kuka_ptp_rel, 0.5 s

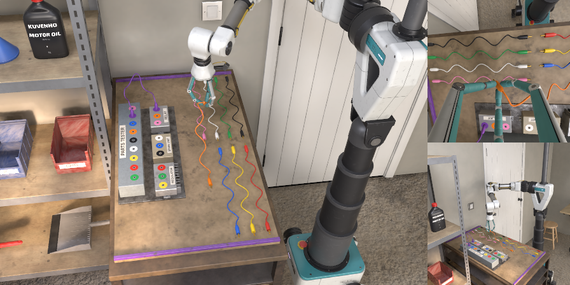R joints 91 61 -110 116 81 -79 0, 488 -332 122, -6 -10 -99, 55 83 -11, 10, tips 0 -13 198, 10 5 198, -9 5 198. Torso joints 541. Base. Camera 682 1005 1229, -12 -71 -70, -99 15 2

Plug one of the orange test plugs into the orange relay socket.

PTP_REL {A1 0.23, A2 6.74, A3 0.91, A4 -4.91, A5 -3.40, A6 15.79, A7 20.24}
GRIP(0.0)
SET_index({index_x -1.0, index_y 0.1, index_z 0.0})
SET_middle({middle_x 0.1, middle_y 1.1, middle_z 0.0})
SET_torso({t1 -1.5})
